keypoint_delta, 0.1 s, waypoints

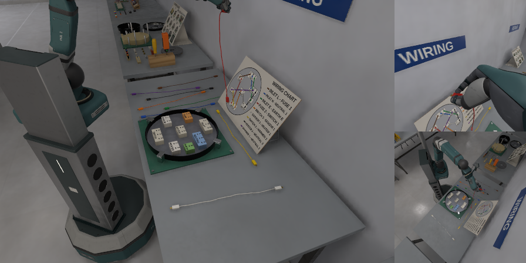R 107 224 983, 48 68 56, 76 0 -65, 2, tips 17 34 125, 16 57 126, 7 45 63. Base. Camera 766, 0 65 76, 100 0 0

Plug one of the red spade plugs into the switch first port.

R500501502503499497496499503t501508498i501492497m500500500 B482500511
